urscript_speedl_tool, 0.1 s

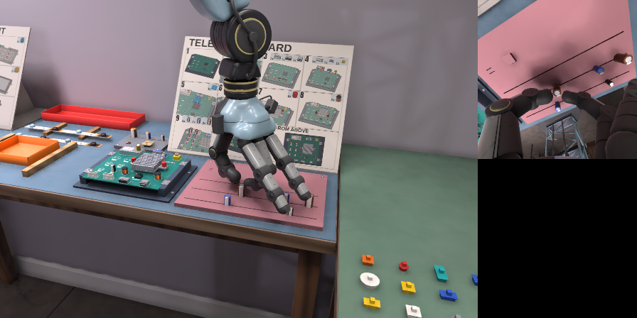R 14 351 617, 4 100 -4, 71 -6 -70, 14, tips 0 -20 158, 30 125 157, 0 18 160, -30 125 157. Camera 379, 1 43 90, 100 -2 0

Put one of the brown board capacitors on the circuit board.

speedl(in_tool([0.004, 0.007, 0.006, 0.00, 0.00, 0.00]), a=5)
rq_move(230)
set_thumb([0.000, 0.000, 0.000])
set_index([0.000, 0.000, 0.000])
set_middle([0.000, 0.000, 0.000])
set_ring([0.000, 0.000, 0.000])
